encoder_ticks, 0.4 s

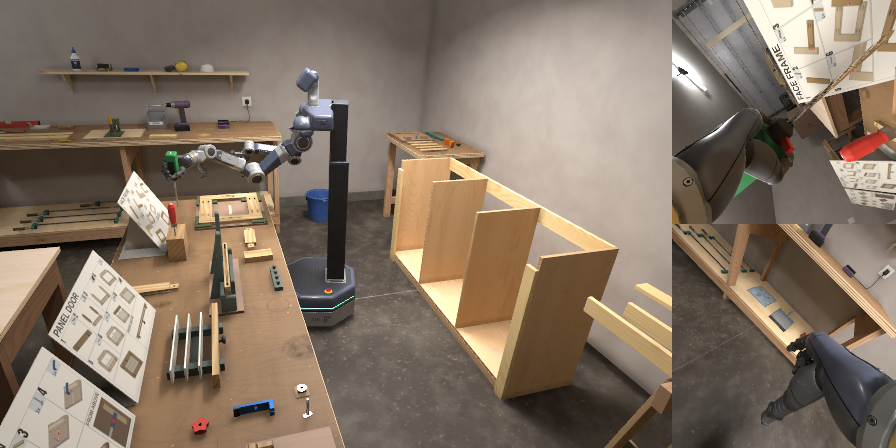R joints 54 36 -67 87 -4 -84 72, 540 -364 40, 10 -2 -100, 53 -84 7, 72, tips 15 -12 123, 15 105 124, 6 43 74, -10 40 66, -21 39 60. L joints 12 59 29 67 -43 -40 -73, 617 633 337, 0 98 -20, -100 0 5, 0, tips 17 -37 119, 21 -50 122, 5 -43 120, -12 -46 120, -30 -55 110. Torso joints 570. Base. Camera -57 2323 924, -2 -91 -42, -100 1 3
2664,2462,1287,3040,2001,1087,2872,72,15,-12,123,15,105,124,6,43,74,-10,40,66,-21,39,60,2186,2715,2382,2813,1562,1588,1222,0,17,-37,119,21,-50,122,5,-43,120,-12,-46,120,-30,-55,110,570,0,0,2048

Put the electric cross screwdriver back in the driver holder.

2664,2462,1287,3040,2000,1087,2872,72,15,-13,123,15,105,123,6,43,74,-10,40,66,-20,38,59,2249,2725,2347,2705,1371,1688,1330,0,15,-61,109,19,-34,115,5,-43,119,-12,-45,120,-28,-51,109,570,0,0,2048
